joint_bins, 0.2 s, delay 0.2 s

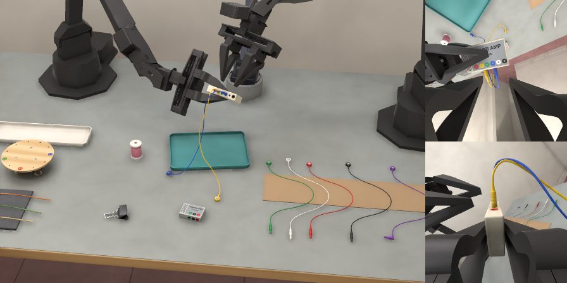R joints 52 16 114 146 42 75, 340 18 202, 26 96 -4, 62 -20 -76, 14. L joints 66 10 83 -34 55 44, 354 34 255, 63 -31 -71, 52 85 9, 37. Camera 1563 288 1005, -78 -19 -60, -24 97 1

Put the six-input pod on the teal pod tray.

128 128 128 128 128 128 15 126 116 144 137 114 65 214
